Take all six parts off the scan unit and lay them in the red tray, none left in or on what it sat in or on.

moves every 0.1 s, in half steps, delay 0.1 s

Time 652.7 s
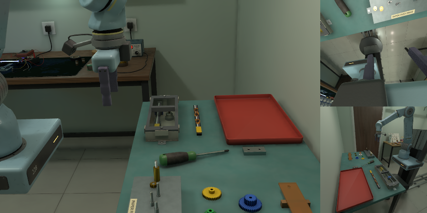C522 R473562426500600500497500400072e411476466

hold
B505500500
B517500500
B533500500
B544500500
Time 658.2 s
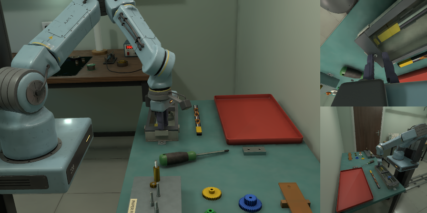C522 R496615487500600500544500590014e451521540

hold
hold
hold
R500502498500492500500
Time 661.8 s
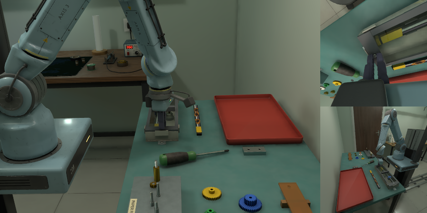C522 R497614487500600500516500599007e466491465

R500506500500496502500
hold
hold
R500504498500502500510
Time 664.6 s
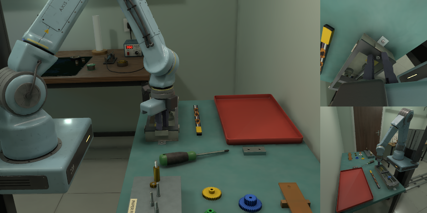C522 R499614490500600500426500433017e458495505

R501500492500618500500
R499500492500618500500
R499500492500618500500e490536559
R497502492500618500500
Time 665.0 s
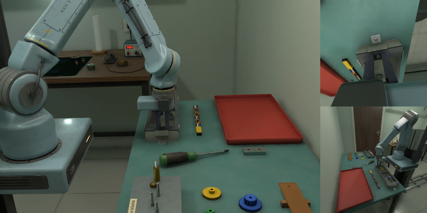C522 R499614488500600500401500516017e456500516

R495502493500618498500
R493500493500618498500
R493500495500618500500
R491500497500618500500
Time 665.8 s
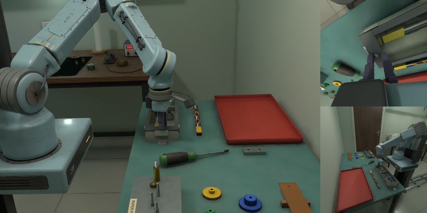C522 R497615487500600500534500594016e451519539

hold
hold
hold
R498500500500494500500
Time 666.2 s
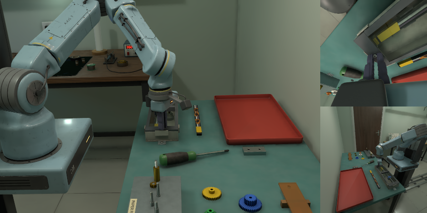C522 R497615487500600500545500589008e451521540

R500500500500454500500
R502500500500408500500
R502500500500386502500
R502500500498380502500
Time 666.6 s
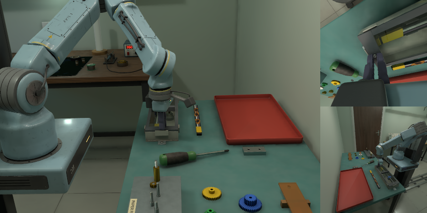C522 R497615488501600500513500599008e452516536

R502500500498378502500e511454449
R504500497498378502500
R504500497498380502500
R504500497500378502500
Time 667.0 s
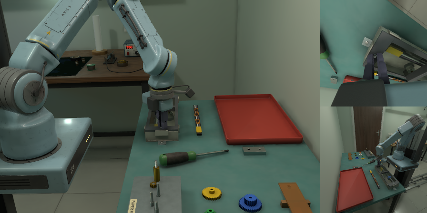C522 R498615489500600500432500573008e453506526

R503500495500378500500
R503500495498378498500e509470448
R505500495498380498500
R505500495498380498500
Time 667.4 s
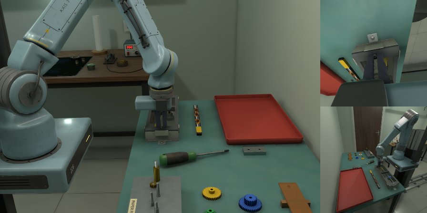C522 R497614490499600501400500491008e456498513

R507500495498380498500
R507500495498378498500
R508500497499378496500
R509500496501378496500
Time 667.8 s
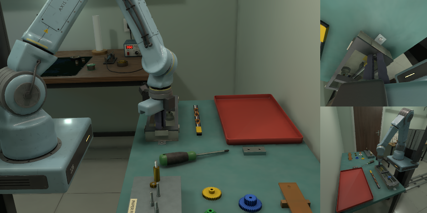C522 R496614490498600501444499417008e458493502

R509500496501380496500
R510500498499378496500
R510500498501378496500e508494462
R510500500501378496500e507494460
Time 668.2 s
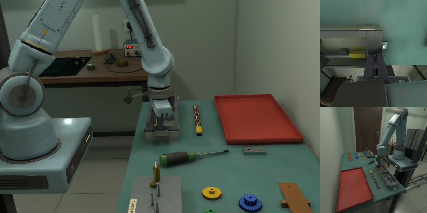C522 R495614489498600500529500404008e460491491

R510500500501378496500e508494456
R510500500504378497500e510496456
R509500503504378497500
R509500503504378497500
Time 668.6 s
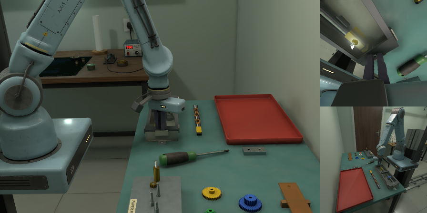C522 R495614488498600499593501462008e462490483

R509500503504376497500
R507500503504376499500
R507500503504378499500
R507498503504380499500
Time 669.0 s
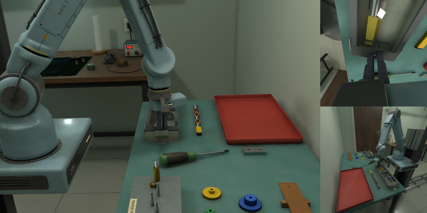C522 R496614487499600499587501549007e464490474

R505498503502378500500
R505498503502384500510e510506464
R503498504502424500500
R502498502502470500500
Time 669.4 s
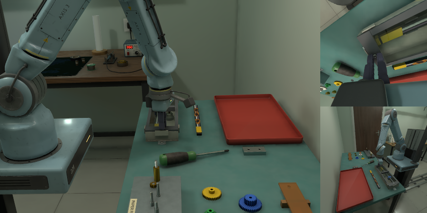C522 R497614487500600499517501599008e466491466

hold
hold
R500500502
hold
hold
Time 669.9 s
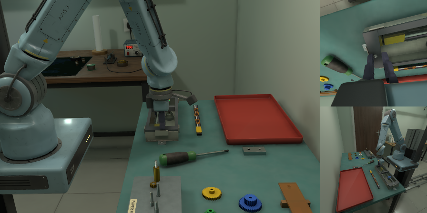C522 R497614487500600500504500600018e466491464

R498500498500550500500
R493500497500600500500
R492500499500620500500
R494500501500620500500
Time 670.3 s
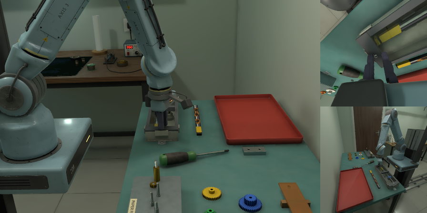C522 R496614487500600500549500587018e465490467

R495500505500620500500
R495500507500618500500
R497500509500620500500e489498551
R499500508498618500500e487500553
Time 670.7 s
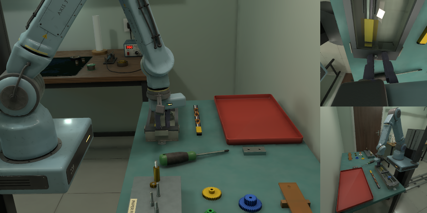C522 R495614488500600501599500516018e463489475

R502500510498618498500
R503500508500620498500
R505500505500618500500
R507500505500618500500
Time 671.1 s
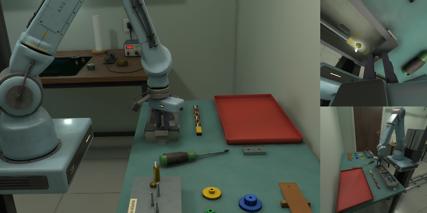C522 R496614490500600500574500433018e461489485

R509502505500618500500
R509502503500618500500
R508500499500618500500
R508500499500618500500e491516554
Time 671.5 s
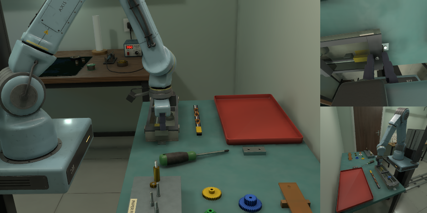C522 R497614491500600500494500400018e459491494

R508500497500618500500
R507500495500618500500
R505500491500618500500
R505502493500618500500
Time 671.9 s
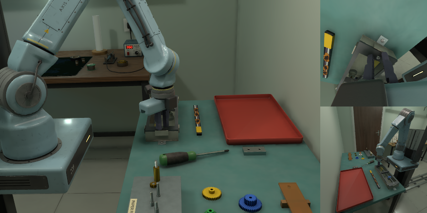C522 R499614490500600500418500442018e457495505

R503502493500618500500
R501500492500618500500
R496500491500618500500
R494500491500618500500e490540559
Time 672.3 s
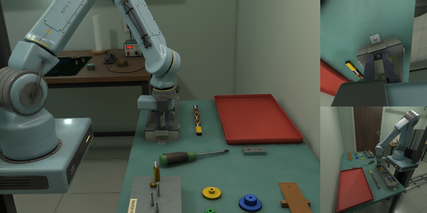C522 R499614488500600500404500527018e456501517

R495500493500618498500e490544559
R495500495500620498500
R493500495500620500500
R492502499500618500500
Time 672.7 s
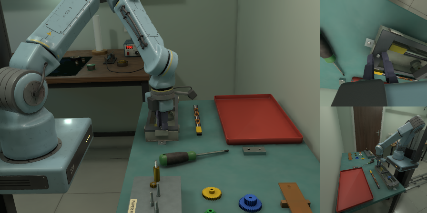C522 R498614486500600500461500592018e454509529

R492502503500614498500
R493500505500608498482
R497500505500570500500
R500502502500528500500
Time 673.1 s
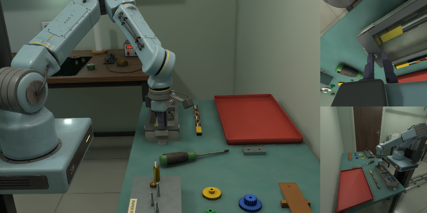C522 R497614487500600500540500592015e451520539

hold
hold
hold
R500502500500494500500
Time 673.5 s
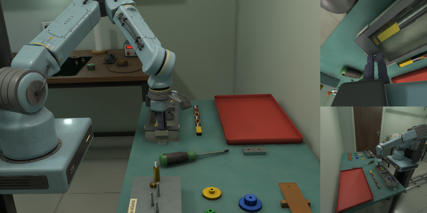C522 R497614487500600500545500589008e451522541

R502502500500454500500
R504502499500408500500
R504502499500384500500
R504502499500380502500
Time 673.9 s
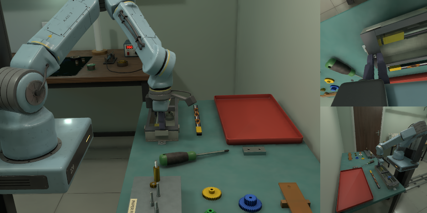C522 R497614488500600500502500600008e451517537

R504502499498380502500
R504502499498380500500
R504502497498380500500e511460447
R504502497498380502500
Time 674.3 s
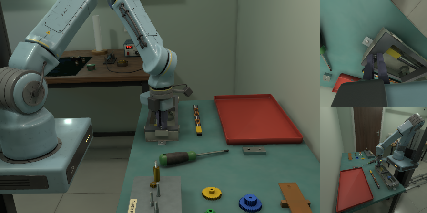C522 R498614489500600501424500565008e453506526

R504502497498378500500
R506502497500378500500
R506500497498380500500
R506500497498380498500e510478452
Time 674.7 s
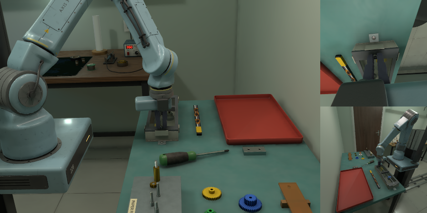C522 R497614490499600501402499480008e455498513

R506500497500380498500
R506500497500378498500
R508500497499380496500
R508500497499380496500
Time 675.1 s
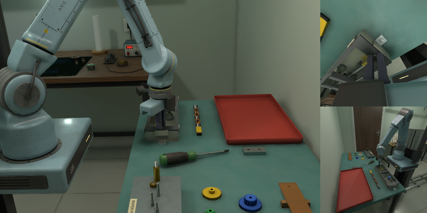C522 R496614490498600501453500411008e458493502

R508500497499378496500
R508500499499378496500
R508500499502380498500
R508500499502380498500
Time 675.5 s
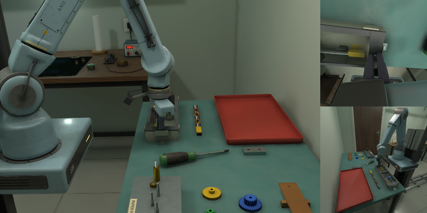C522 R495614489499600500540500408007e460490492

R508500499502380498500e509496462
R508500501502378498500e509498462
R508500501504378497500e509498458
R508500501504378497500
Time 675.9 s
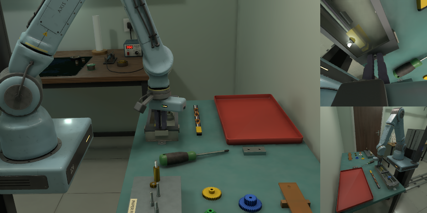C522 R495614488499600499596501474007e462489483

R508500501504380497500
R509500503504378499500
R507500503502380500500
R507500503502378500500
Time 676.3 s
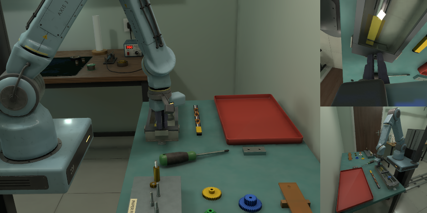C522 R496614487499600499581501559007e464490474

R507500503502380500500
R507500503502386500510e511506461
R505500503502424500500
R502500502502470500500
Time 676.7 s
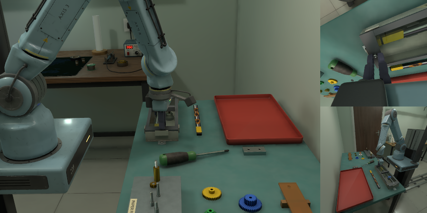C522 R497614487500600499510501599014e466491466

hold
hold
hold
R498500498502550500500
R495500497500600500500
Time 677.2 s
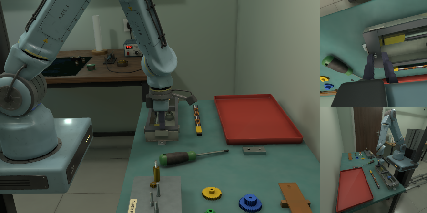C522 R497614487500600500504500600018e466491465

R492498499500618500500
R492500503500620500500
R495500505500618500500e488494547
R497500507500618500500
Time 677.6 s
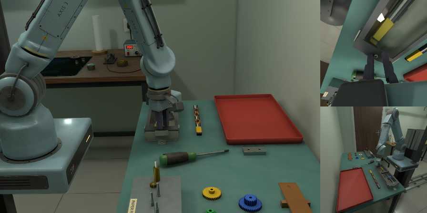C522 R496614487500600500576500565018e464489471

R497500509500618500500
R499500508498618500500
R501500508498618500500
R503500508500618500500
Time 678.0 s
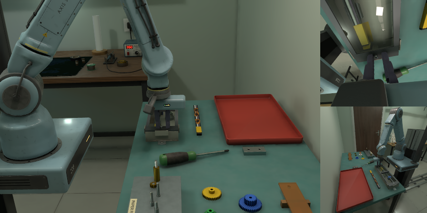C522 R495614489500600500598500483018e462489481

R505500505500618500500
R507500505498618500500
R507500505498618498500e489510555
R509502503500618498500
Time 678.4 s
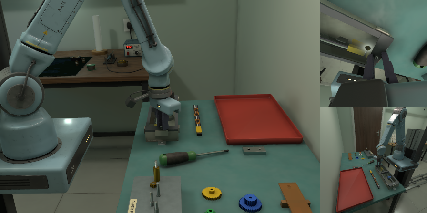C522 R496614490500600500548500412018e460490490

R508502501500618500500
R508500497500618500500
R508500497500618500500e489520553
R507500495500620500500e491522554
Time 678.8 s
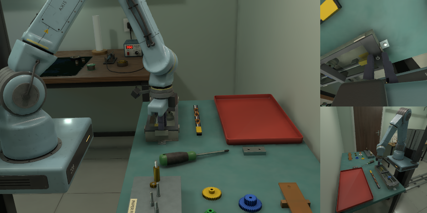C522 R498614490500600500462500407018e458492500

R505500493500620500500e493524554
R505500491500618498500
R503502491500618500500
R501502492500618500500
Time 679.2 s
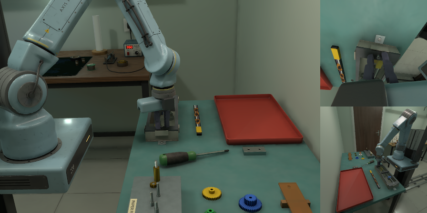C522 R499614489500600500404500472018e456498512

R499500492500618500500
R495500493500620498500
R495500493500620498500
R493500495500618500500e491546554
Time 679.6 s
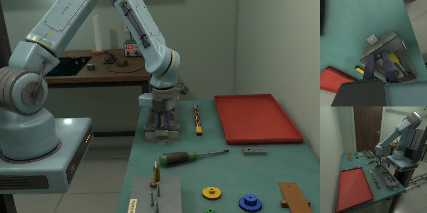C522 R499614487500600500418500557018e455505523

R493500495500618500500
R491502497500618498500
R492502501500616498500
R495502507500608500482
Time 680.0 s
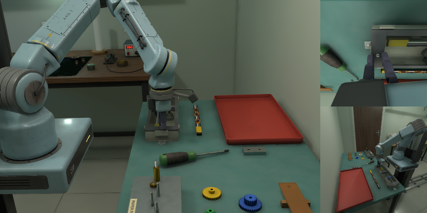C522 R497614486500600500493500600018e453515535

R497500507500570500500
R498500502500526498500
hold
R500500500500500500500
